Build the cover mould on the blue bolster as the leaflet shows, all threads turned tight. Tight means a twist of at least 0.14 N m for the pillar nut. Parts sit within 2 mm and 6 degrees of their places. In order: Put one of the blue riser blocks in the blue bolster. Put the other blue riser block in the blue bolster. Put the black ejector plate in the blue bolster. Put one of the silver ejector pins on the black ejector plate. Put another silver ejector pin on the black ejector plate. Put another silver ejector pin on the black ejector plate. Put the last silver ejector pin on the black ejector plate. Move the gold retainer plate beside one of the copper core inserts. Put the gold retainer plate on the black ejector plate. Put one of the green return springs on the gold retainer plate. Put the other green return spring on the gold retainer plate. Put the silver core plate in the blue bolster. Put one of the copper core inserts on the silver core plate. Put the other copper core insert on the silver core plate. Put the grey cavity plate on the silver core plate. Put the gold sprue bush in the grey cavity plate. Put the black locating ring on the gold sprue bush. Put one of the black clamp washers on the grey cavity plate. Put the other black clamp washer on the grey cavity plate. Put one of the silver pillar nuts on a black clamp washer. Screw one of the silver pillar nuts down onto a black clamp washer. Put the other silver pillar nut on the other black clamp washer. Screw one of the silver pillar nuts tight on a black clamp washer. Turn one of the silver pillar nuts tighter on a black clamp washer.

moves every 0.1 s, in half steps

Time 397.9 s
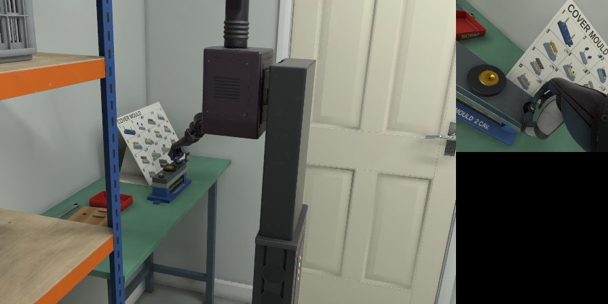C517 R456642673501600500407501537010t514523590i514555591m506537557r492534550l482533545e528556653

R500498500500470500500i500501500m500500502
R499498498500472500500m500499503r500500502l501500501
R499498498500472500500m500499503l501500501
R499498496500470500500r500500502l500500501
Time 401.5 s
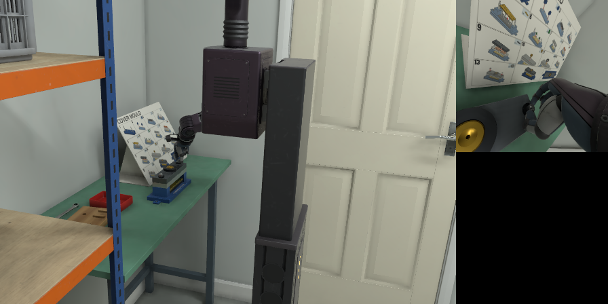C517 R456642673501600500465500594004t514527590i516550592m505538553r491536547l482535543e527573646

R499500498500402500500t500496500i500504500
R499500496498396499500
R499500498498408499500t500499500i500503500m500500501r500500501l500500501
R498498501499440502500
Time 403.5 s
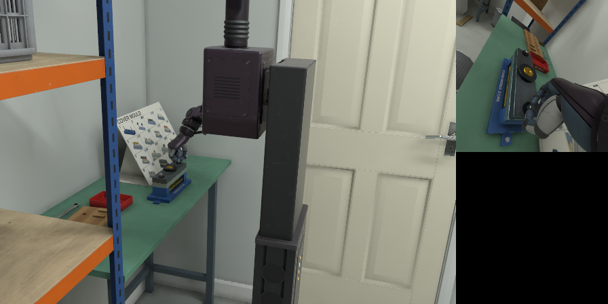C517 R455642673500600500428500431004t515527590i515551591m505536562r492534555l482533549e512570649

Rt501506497i502492496
R502500499502530499500m500500497l501500498
R504500501502574499500t500504498i500494497m500500497r500500498l501500498
R506498498501590502500t500503499i500495498r500500498l500500498
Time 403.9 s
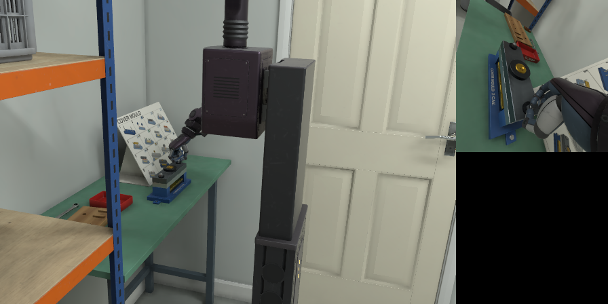C517 R455642673501600500409501459002t515528589i515550591m505536558r492534552l483533547e519568649

R503496497501580502500t500503499i500494498m500500497r500500498l500500498e550450515
R501498498500568500500t500504499i501493497r500500498l500500498
R502500499500562500500i502492496m500500497r500500498
R503498497501550502500t501507498i502491496r500500498l500501498
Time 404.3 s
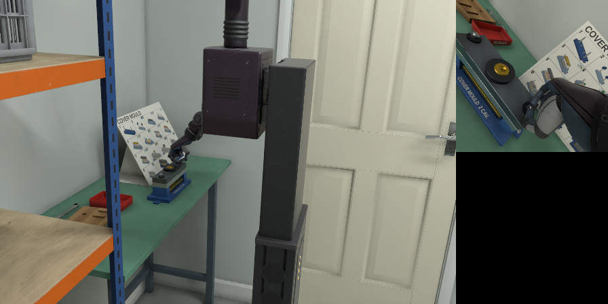C517 R455642673501600500400501507002t515528589i516550591m505536554r492533550l482533545e526558652

R503498497501538502500m500501498r500501498
R501498496500532500500
R500498494500532500500m500501499l500501499
R500500494500532500500i501491495r500501499
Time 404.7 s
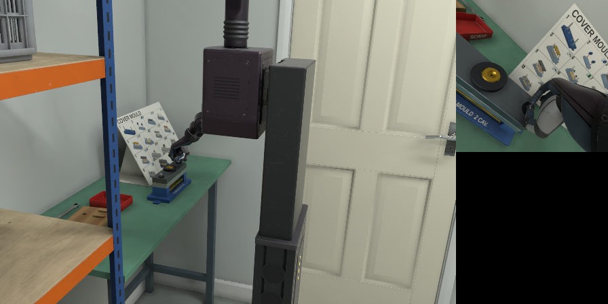C517 R455642673501600500405501532002t514529590i516550592m505538553r492534548l482534543e526555653

R501500496501532502500t501506497
R501500496501540502500l500501500
R501500496500568500500r499501499
R501498496500596500500
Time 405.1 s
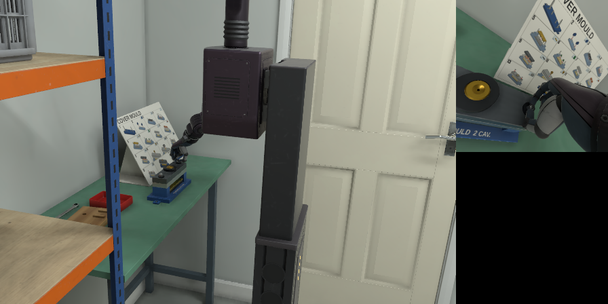C517 R456642673501600499426501568003t514528590i516549592m505538553r491536547l482535543e530561651

R501498496502610501500
R501498496502600501500t501505498i500494497e474576468
R501498496502554499500t500502499i500498499
R499498496500500500500t500499500i500501500
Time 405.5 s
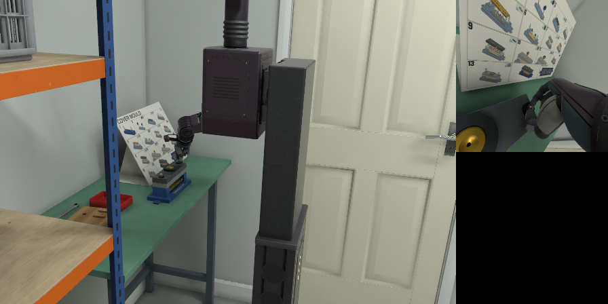C517 R456642673500600500472500596003t514528590i516550592m505538553r491536547l482535543e527574645

R499498498500446500500t500497500i501503500
R499500498499410498500t500495500i500504499
R499500498499396498500
R497500497498400499500t500499500i500502500
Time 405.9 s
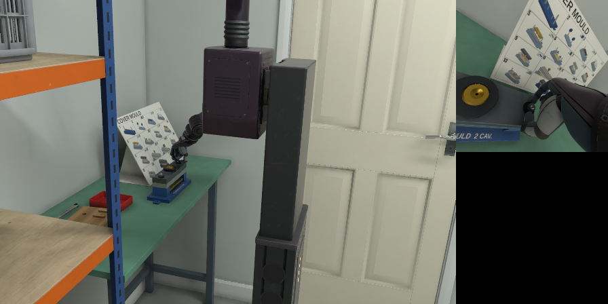C517 R456642673501600500426500567010t514523590i516554591m505538553r491536547l482535543e530563650

R498498499498426501500i500502500m500500501r500499501l500500501
R499496502501456502500
R500496500500466500500
R501498498498470501500t500499500i499501500m500499504r501499502l501498502
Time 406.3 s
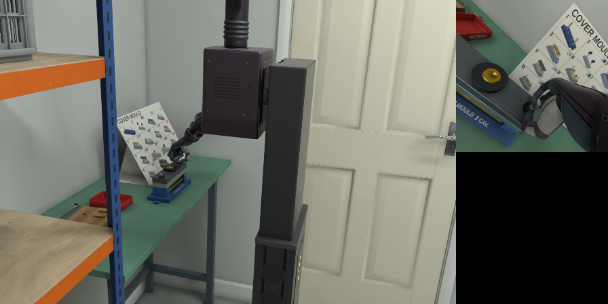C517 R456642673501600500404501527010t514524590i516556591m505538554r491535548l481535544e527555653

R502498499500472500500m500499506r500499505l501498504
R499498498502470499500m500499506
R497498497500468500500t500500501m500500505l500500503
R496500495500456500500t500500501r500500502e503538489
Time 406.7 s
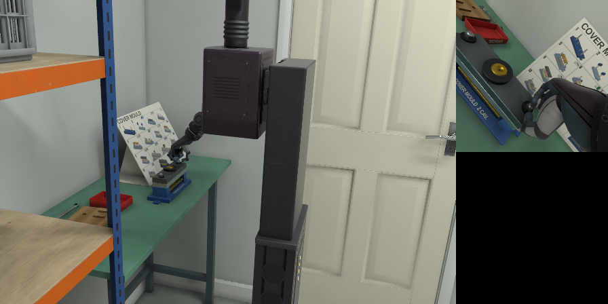C517 R456642673501600500400501508010t514523590i515556591m505536560r491534553l482533548e525555654

R496500495500438500500i499500500
R498498494498428501500t501503500i500497500m500500501r500500502l501499502
R497498497498414501500t500505500i500496501r500500502
R497500497500404500500t500504500i500495500
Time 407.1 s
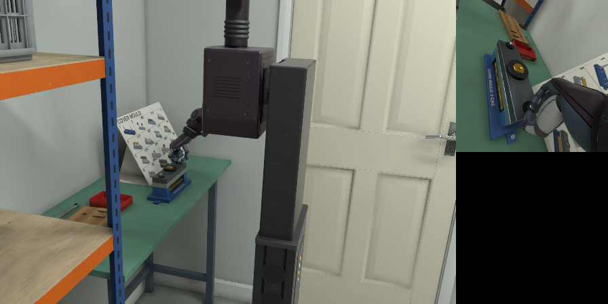C517 R455642673500600500414500448006t515527591i515553592m505536562r491534555l482532550e520566650

R498498494500430500500i501495500
Rt500501500i500500499
R501498498502494499500t500499499i500498499
Rt501503497i501495497m500500498r500500498l500500498
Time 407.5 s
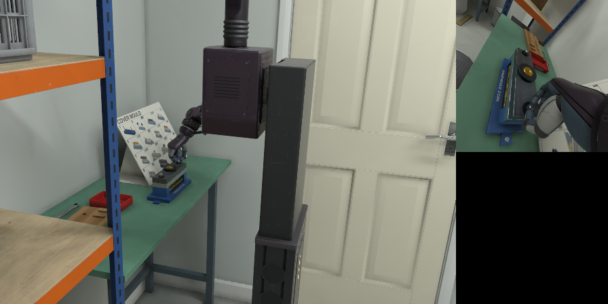C517 R455642673500600500428500431004t514527590i515551591m505536562r492534555l482532550e512570649

Rt501506496i502492496m500500497
R501500498499504498500t500504498r500500497l501500498
R502500499499538498500i501493498m500500497l501500498
R504500499502580499500t500503499i500495498r500500498
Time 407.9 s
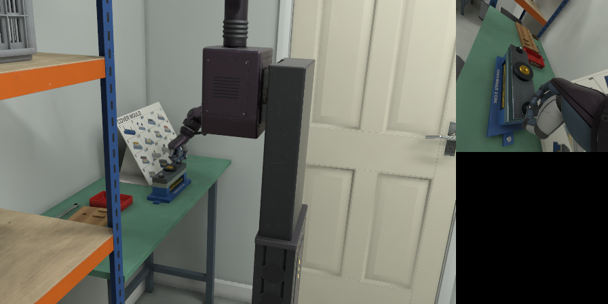C517 R455642673501600500420501440003t515528589i516550591m505537559r492534553l483533548e515569649

R506498498502588501500t501504499i500494498m500500497r500500498l500500498
R504498499501576502500t501505499r500500498l500500498
R502498499500568500500t501505498i501492496m500500497r500500498e519450515
R501500498500560500500t501505498i502491495r500500498l500501498
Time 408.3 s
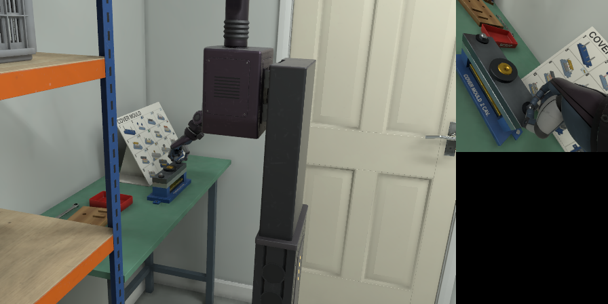C517 R455642673501600500400501500002t515529589i515550592m505537555r492533550l482533545e526559652

R503498497501548502500t501507498i502490495m500500498r500501498
R503498495501536502500m500501498
R500498494500530500500r500501499l500501499
R500498494500532500500r500501499
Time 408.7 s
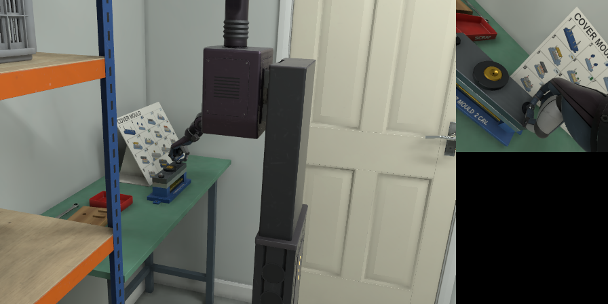C517 R455642673501600500404501527002t515529590i515550592m505538553r492534548l482534544e526554654

R500498494501532502500t501506497i502491495
R501498496501532502500r500501499l500501499
R500500494500548500500e519534486
R500500494500578500500i501490494r499501499
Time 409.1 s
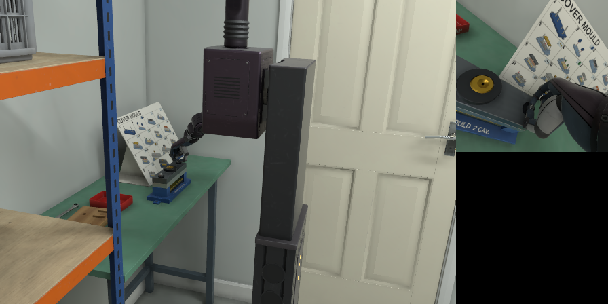C517 R456642673501600500418501557002t514529590i516549592m505538553r492535547l482535543e529558652

R501498496502602501500
R501498498502612501500e483586463
R501496496500590500500t501504499i501495497
R501496496500538500500t500501500i501500500
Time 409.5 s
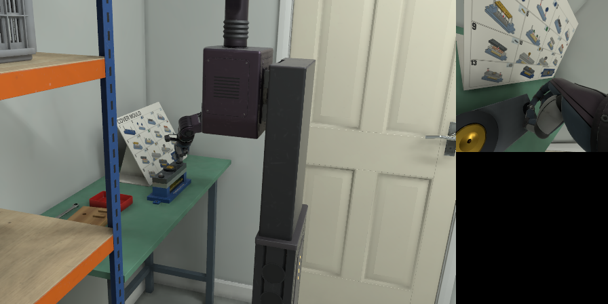C517 R456642672500600500470500595002t515528590i515549592m505538553r491536547l482535543e527574645

R499498498502482499500t500498500i501502500
R500498500500434500500t500496500i500504499e520442528
R500500500499404498500t500495500i500504500
R499502498498396499500
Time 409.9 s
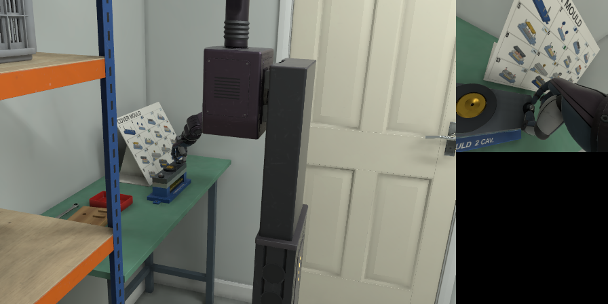C517 R456642673501600500428500569009t514524590i516554592m505538553r491536547l482535543e530565649

R499500498498406499500t500499500i499503500m500499504r501499504l500499503
R500498500500436500500
R500498500501462502500i499503500r500499503
R499498498498470501500i499501500m500500503r500499502l501499502
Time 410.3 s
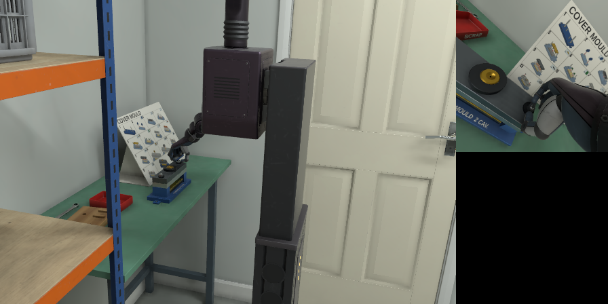C517 R456642673501600500405501531010t514524590i515557592m505537557r492535551l481534545e527556653

R499498498500470500500t500499501m500500504r500499503l501499502
R499498498502472499500i500499500m500500504r500500504l501499503
R499498498500472500500m500500503l500499503
R499498496500468500500r500500502
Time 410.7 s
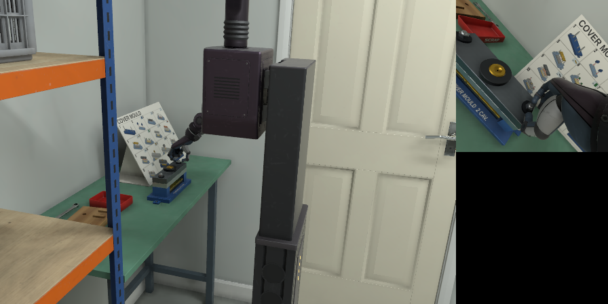C517 R456642673501600500401501510011t514523591i515556592m505536561r492534555l482533549e525554654

R496500493500452500500m500500501e504542486
R496498495500436500500e497558482
R499498496498426501500t500505500i500495500
R497500497500412500500
